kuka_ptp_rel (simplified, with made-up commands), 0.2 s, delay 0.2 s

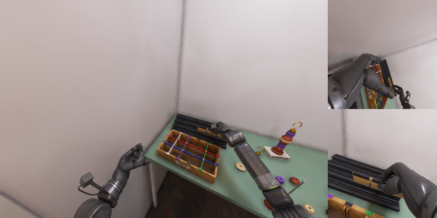R joints 4 43 13 99 15 -51 56, 513 -535 981, 55 3 -84, 61 -70 37, 0, tips 16 39 124, 23 53 125, 8 53 124, -10 42 56, -22 41 51. L joints -4 0 -24 130 25 -43 86, 391 -47 1099, 24 -96 13, -94 -20 27, 96, tips 15 12 123, 21 -106 124, 4 -106 125, -13 -107 122, -28 -104 102. Torso joints 371. Base. Camera 77 -31 1488, 82 -28 -50, -32 -95 0

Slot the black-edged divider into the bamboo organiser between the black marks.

R: PTP_REL {A1 0.04, A2 7.44, A3 -3.96, A4 -2.39, A5 19.63, A6 2.65, A7 -13.61}
L: PTP_REL {A1 -0.01, A2 0.04, A3 0.03, A4 0.03, A5 0.05, A6 0.01, A7 0.01}
